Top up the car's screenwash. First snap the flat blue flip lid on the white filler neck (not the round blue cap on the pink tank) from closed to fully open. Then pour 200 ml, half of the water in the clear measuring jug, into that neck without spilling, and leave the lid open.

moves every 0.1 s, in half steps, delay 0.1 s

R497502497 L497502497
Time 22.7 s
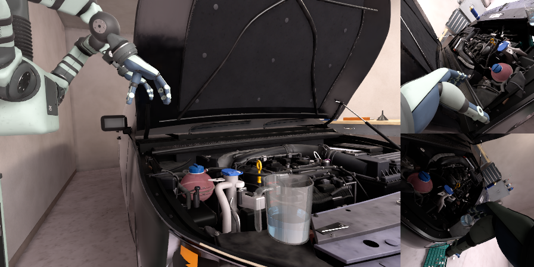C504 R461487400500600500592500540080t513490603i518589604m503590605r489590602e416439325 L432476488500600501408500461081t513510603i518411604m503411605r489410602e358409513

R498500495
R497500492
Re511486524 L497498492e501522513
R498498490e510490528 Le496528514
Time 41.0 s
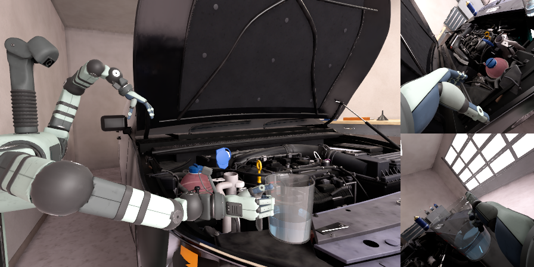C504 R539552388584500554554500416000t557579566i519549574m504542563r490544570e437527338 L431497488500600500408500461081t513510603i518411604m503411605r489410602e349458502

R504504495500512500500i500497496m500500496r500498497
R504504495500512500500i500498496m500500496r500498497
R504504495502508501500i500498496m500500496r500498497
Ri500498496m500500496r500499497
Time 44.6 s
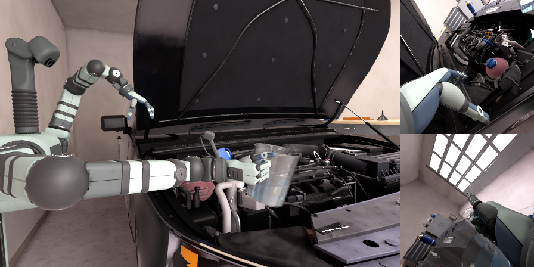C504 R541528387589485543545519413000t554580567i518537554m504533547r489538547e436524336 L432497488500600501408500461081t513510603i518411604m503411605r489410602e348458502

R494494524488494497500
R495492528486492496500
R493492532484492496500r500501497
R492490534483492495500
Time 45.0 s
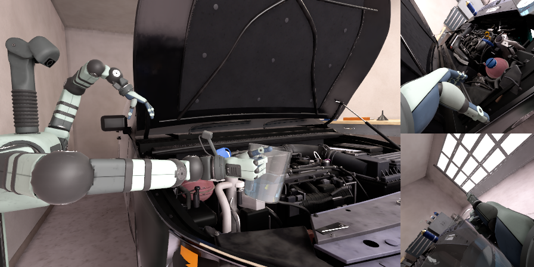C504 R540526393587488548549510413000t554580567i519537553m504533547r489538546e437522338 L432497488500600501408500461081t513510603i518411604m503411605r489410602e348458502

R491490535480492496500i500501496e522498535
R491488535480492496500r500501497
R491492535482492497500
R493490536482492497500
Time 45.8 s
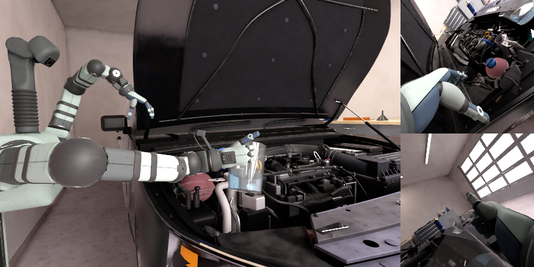C504 R537523410580500560559480422000t554580567i519535551m504534546r490536544e440517344 L432497488500600500408500461081t513510603i518411604m503411605r489410602e349458502

R472504540480496502500
R466508540479498504500
R464510539480498507500r500502497
R465508535480498507500
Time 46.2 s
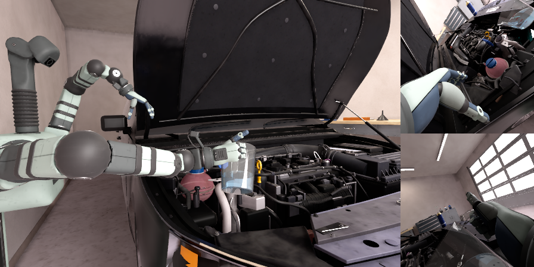C504 R531525419578512561561469427000t555580567i519535551m504534546r490536543e441515346 L432497488500600501408500461081t513510603i518411604m503411605r489410602e349458502

R470508531480500507500
R476508527480500507500
R482506523482500507500
R489504515484500506500
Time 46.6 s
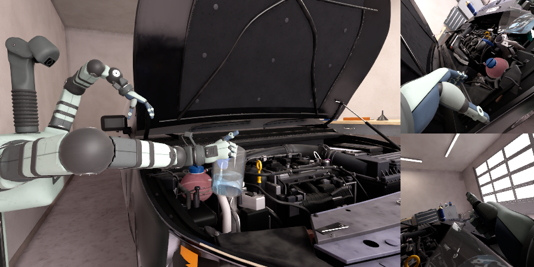C504 R526527427577524559563461433000t555580567i519535551m504534545r490536542e442513348 L431497488500600500408500461081t513510603i518411604m503411605r489410602e349458502

R493502510488500503500
R495500507492500503500
R495498502495500502500i500502497
hold
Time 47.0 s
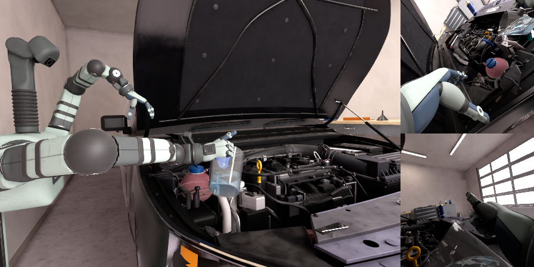C504 R525528430577531556564457436000t555580567i519535551m504534546r490536542e443514350 L432497488500600500408500462081t513510603i518411604m503411605r489410602e349458502

R498498495499500502500
hold
hold
hold
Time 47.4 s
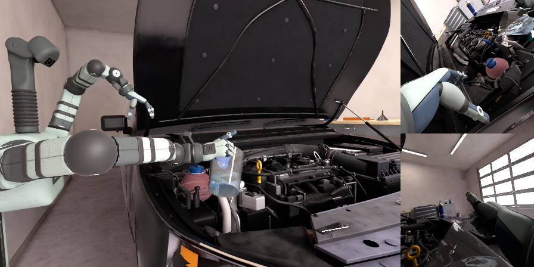C504 R525528430577532556564457437000t555580567i519535550m504534546r490536542e443514350 L432497488500600501408500461081t513510603i518411604m503411605r489410602e349458502

hold
hold
hold
hold
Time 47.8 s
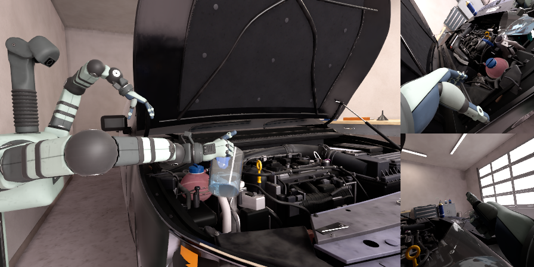C504 R525528430577532556564457437000t555580567i519535550m504534546r490536542e443514350 L432497488500600501408500461081t513510603i518411604m503411605r489410602e349458502

hold
hold
hold
hold
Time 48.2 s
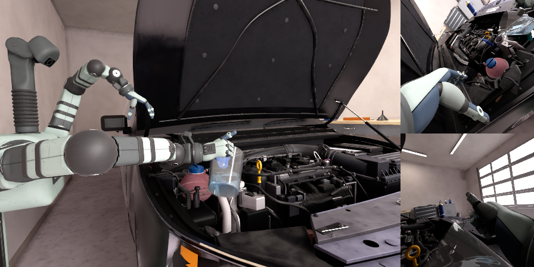C504 R525528430577532556564457437000t555580567i519535551m504534546r490536542e443514350 L432497488500600501408500461081t513510603i518411604m503411605r489410602e349458502

hold
hold
hold
hold
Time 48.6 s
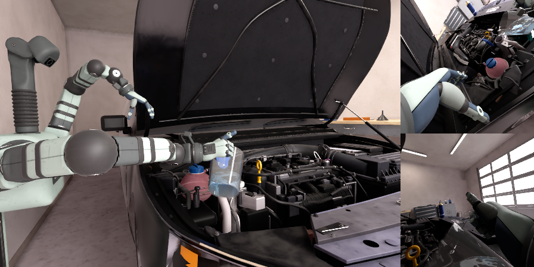C504 R525528430577532556564457437000t555580567i519535550m504534546r490536542e443514350 L432497488500600501408500461081t513510603i518411604m503411605r489410602e349458502

hold
hold
hold
hold
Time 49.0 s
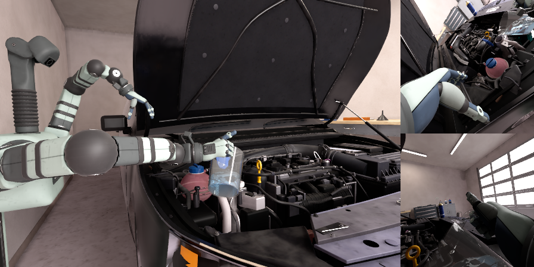C504 R525528430577532556564457437000t555580567i519535550m504534546r490536542e443514350 L432497488500600501408500461081t513510603i518411604m503411605r489410602e349458502

hold
hold
hold
hold
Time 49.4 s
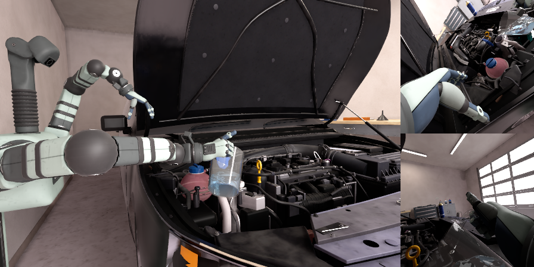C504 R525528430577532556564457437000t555580567i518535551m504534546r490536542e443514350 L432497488500600501408500461081t513510603i518411604m503411605r489410602e349458502

hold
hold
hold
hold
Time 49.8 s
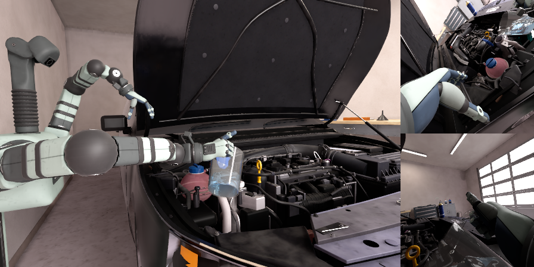C504 R525528430577532556564457437000t555580567i519535550m504534545r490536542e443514350 L432497488500600501408500461081t513510603i518411604m503411605r489410602e349458502

R499500497496500500500
R497500501492502499500
R498498504492502499500
R498498504492502499500
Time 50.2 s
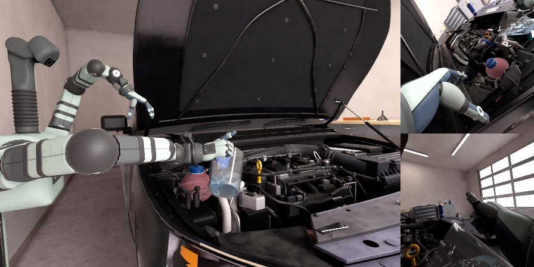C504 R525528430577533554563454438000t555580567i519535550m504534545r490536542e443514351 L432497488500600501408500461081t513510603i518411604m503411605r489410602e349458502

R499500502492502499500
R499500502491502501500
R498500504491502501500
R498500504492502499500
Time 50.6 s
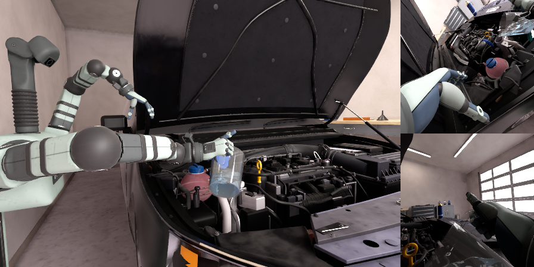C504 R525528432578536551562449440000t555580567i519535550m504534545r490536542e444513353 L432497488500600501408500461081t513510603i518411604m503411605r489410602e349458502

R499498502494502499500
R499496502493502501500
R499496502492500503500
R498494499494500504500
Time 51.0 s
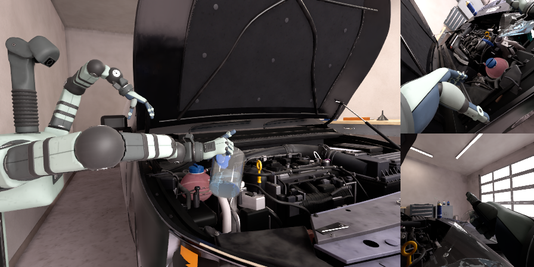C504 R526528433579538548561446442000t555580567i519535550m504534546r490536542e445513355 L432497488500600501408500461081t513510603i518411604m503411605r489410602e349458502

R498494499495500502500
R498494499495500502500
R497494501495500502500
R498496499495500502500
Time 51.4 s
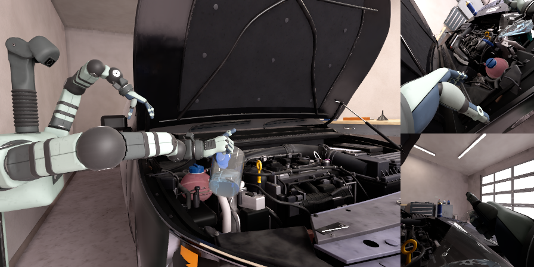C504 R526527434579541546562444444000t555580566i519535550m504534545r490536542e445513356 L432497488500600501408500461081t513510603i518411604m503411605r489410602e349458502

R498498499
R498496499497500503500
R498496499497500503500
R498496499
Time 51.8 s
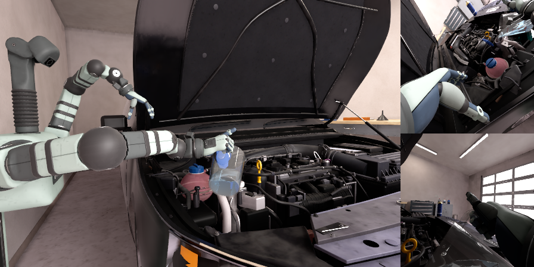C504 R526527435578543545562443446000t555580566i519535550m504534546r490536542e445513357 L432497488500600501408500461081t513510603i518411604m503411605r489410602e349458502

R496496498497500501500
hold
R497498497497500501500
R499498497
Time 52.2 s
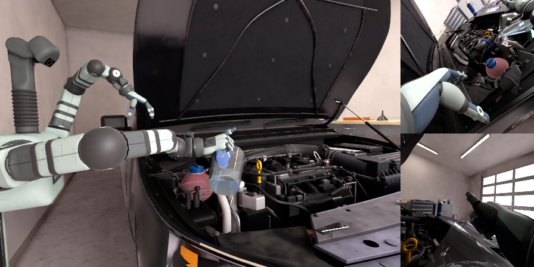C504 R526527435578544544562443447000t555580566i519535550m504534545r490536542e445513357 L432497488500600501408500461081t513510603i518411604m503411605r489410602e349458502

hold
R497496497497500501500
R497496497
hold
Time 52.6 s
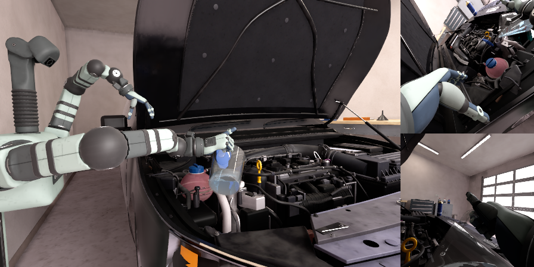C504 R526526435578544544562442447000t555580566i519535550m504534545r490536542e445513358 L432497488500600501408500461081t513510603i518411604m503411605r489410602e349458502

R498500499499500502500
hold
R497498497497500501500
R497496497
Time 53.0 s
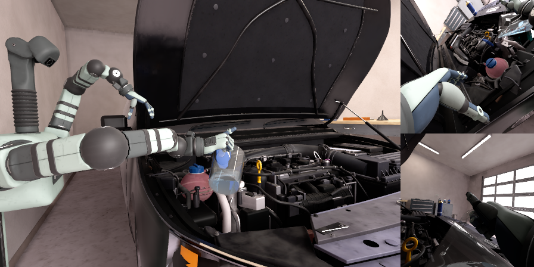C504 R526527436578545543562442448000t555580566i519535550m504534545r490536542e446513358 L432497488500600500408500461081t513510603i518411604m503411605r489410602e349458502

R497496497497500501500
hold
hold
R498498499499500502500
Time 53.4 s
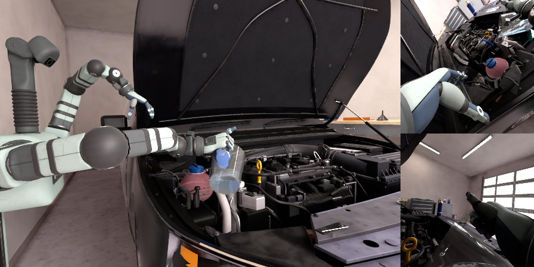C504 R526526436578546543562441448000t555580566i519535550m504534545r490536542e446513359 L432497488500600501408500461081t513510603i518411604m503411605r489410602e349458502

R498498499497500503500
hold
R497498497
hold
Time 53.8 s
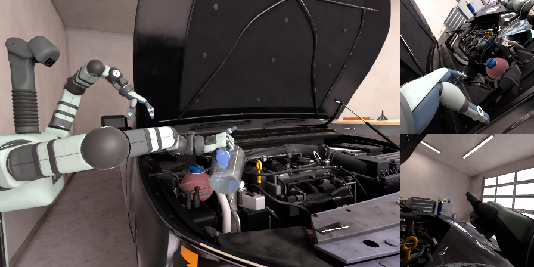C504 R527526436578547542563441449000t555580566i519535550m504534545r490536542e446513359 L432497488500600500408500461081t513510603i518411604m503411605r489410602e349458502

hold
hold
R497498497
hold
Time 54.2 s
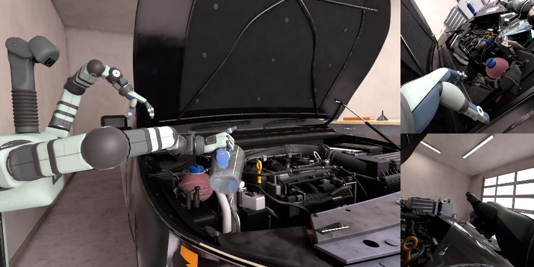C504 R527526436578547542563441449000t555580566i519535550m504534545r490536542e446513359 L432497488500600501408500461081t513510603i518411604m503411605r489410602e349458502

hold
hold
hold
hold
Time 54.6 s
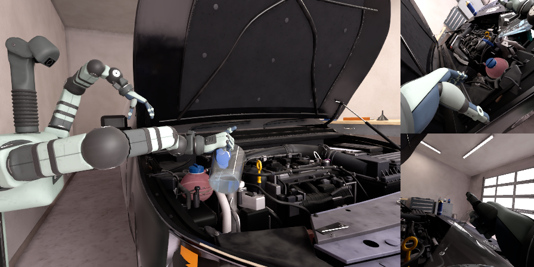C504 R527526436578547542563441449000t555580566i519535550m504534545r490536542e446513359 L432497488500600501408500461081t513510603i518411604m503411605r489410602e349458502

hold
hold
hold
hold
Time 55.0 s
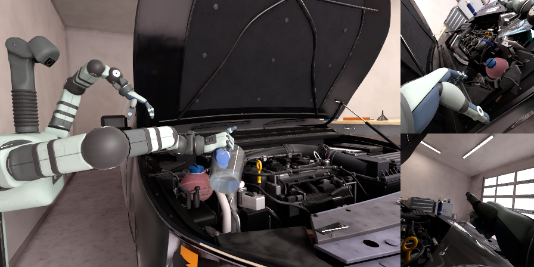C504 R527526436578547542563441449000t555580566i519535550m504534545r490536542e446513359 L432497488500600501408500461081t513510603i518411604m503411605r489410602e349458502

hold
hold
hold
hold
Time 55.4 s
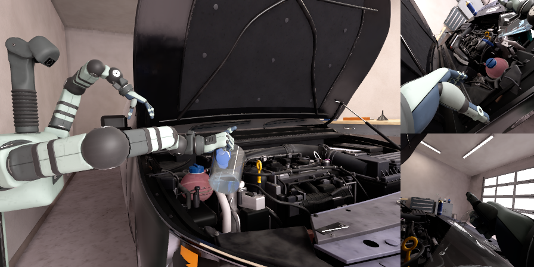C504 R527526436578547542563441449000t555580566i519535550m504534545r490536542e446513359 L432497488500600501408500461081t513510603i518411604m503411605r489410602e349458502

R496496498497500501500
R497496501496498500500
R497496501496498500500
R498494499496500500500
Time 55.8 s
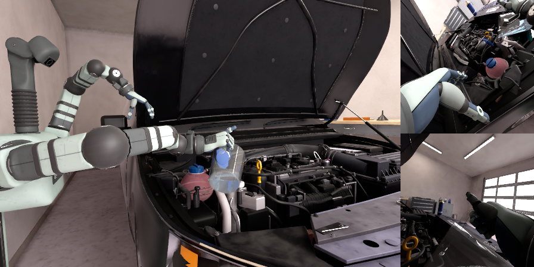C504 R527525437577547542563440451000t555580566i519535550m504534545r490536542e446513360 L432497488500600501408500461081t513510603i518411604m503411605r489410602e349458502

R496496498496500500500
R496496498496500500500
hold
R499496497498500499500
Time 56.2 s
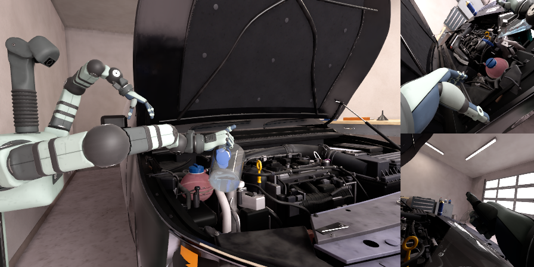C504 R527525437578548541563438453000t555580566i519535550m504534545r490536542e446512360 L432497488500600501408500461081t513510603i518411604m503411605r489410602e349458502

R499498497
R496498498497500501500
R496498498
R497498497497500501500
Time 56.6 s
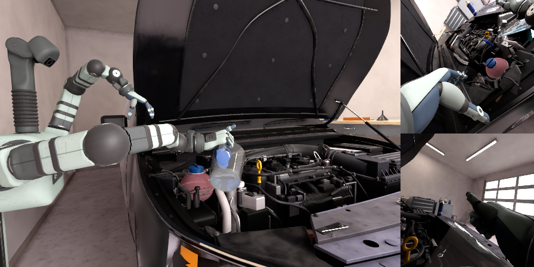C504 R527524438578548540563438453000t555580566i519535550m504534545r490536542e446512361 L432497488500600501408500461081t513510603i518411604m503411605r489410602e349458502

R497498497
hold
R498498499499500502500
R498498499497500501500
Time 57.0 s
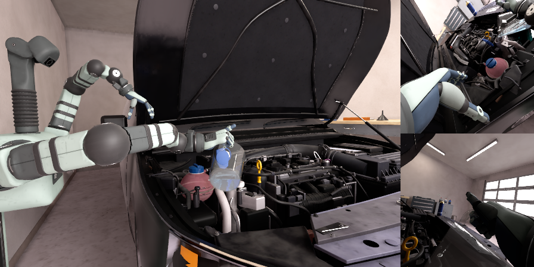C504 R527524438578549539563437454000t555580566i519535550m504534545r490536542e446512361 L432497488500600501408500461081t513510603i518411604m503411605r489410602e349458502

hold
R497498497497500501500
hold
hold
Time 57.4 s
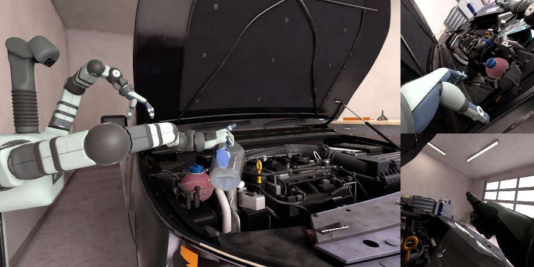C504 R527524438578550539563437455000t555580566i519535550m504534545r490536542e446511361 L432497488500600501408500461081t513510603i518411604m503411605r489410602e349458502

R496500498
hold
R497500497499500502500
hold
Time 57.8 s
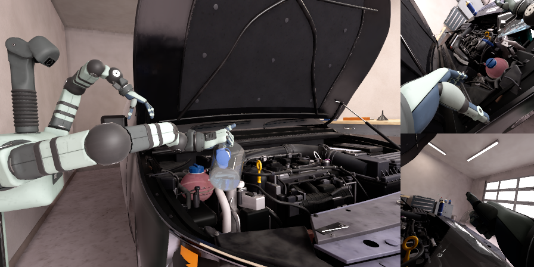C504 R527524438578550539563437455000t555580566i519535550m504534545r490536542e446511362 L432497488500600501408500461081t513510603i518411604m503411605r489410602e349458502

hold
hold
hold
hold
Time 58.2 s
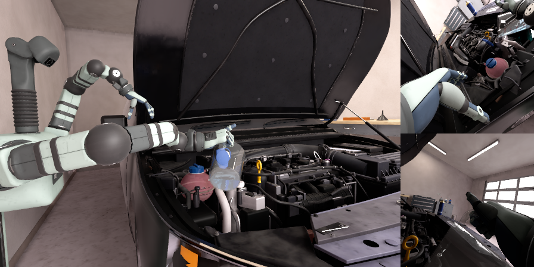C504 R527524438577550539563437455000t555580566i519535550m504534545r490536542e446512362 L432497488500600501408500461081t513510603i518411604m503411605r489410602e349458502

hold
hold
hold
hold
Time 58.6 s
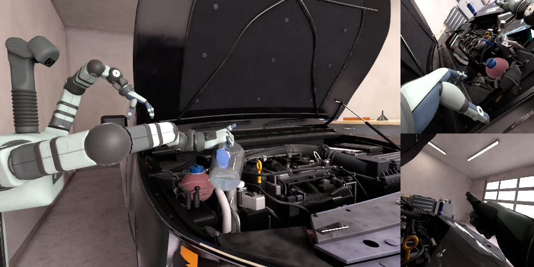C504 R527524438577550539563437455000t555580566i519535550m504534545r490536542e446512362 L432497488500600501408500461081t513510603i518411604m503411605r489410602e349458502

hold
hold
hold
hold
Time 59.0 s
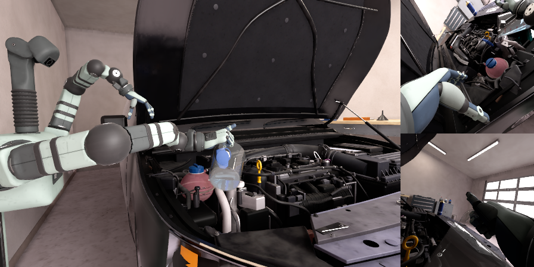C504 R527524438577550539563437455000t555580566i519535550m504534545r490536542e446512362 L432497488500600501408500461081t513510603i518411604m503411605r489410602e349458502

hold
hold
R498500495
R497502492504498500500
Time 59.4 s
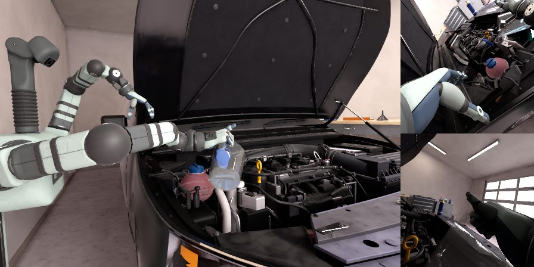C504 R527524438577550539563437455000t555580566i519535550m504534545r490536542e446512362 L432497488500600500408500461081t513510603i518411604m503411605r489410602e349458502

R495504487509500499500
R494508482514500497500
R494512478518500494500
R494512474523500492500
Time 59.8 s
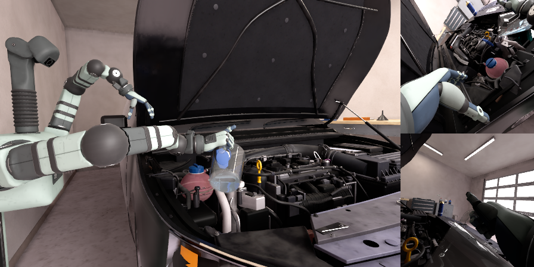C504 R526525436578545543562440450000t555580566i519535550m504534545r490536542e446512359 L432497488500600500408500461081t513510603i518411604m503411605r489410602e349458502

R492512473525500493500e503508503
R493512471526500494500e502506505
R495508470527500492500e502498510
R495500470528500490500e503496512
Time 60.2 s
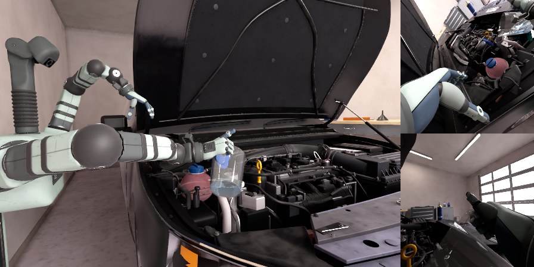C504 R525528431580533550560448439000t555580566i519535550m504534545r490536542e444512355 L432497488500600501408500462081t513510603i518411604m503411605r489410602e349458502

R498498469527500492500e504500510
R501498466527502492500e506502516
R506496461525504491500e507504518
R508494456525506491500e507508518
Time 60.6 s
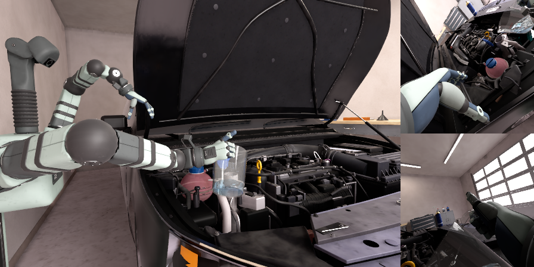C504 R526527425582517555556458429000t555580566i519535550m504534545r490536542e443509352 L431497488500600501408500461081t513510603i518411604m503411605r489410602e349458502

R510494452526508489500e509510519
R513494449525510491500
R516494448524512490500
R514498445524514490500
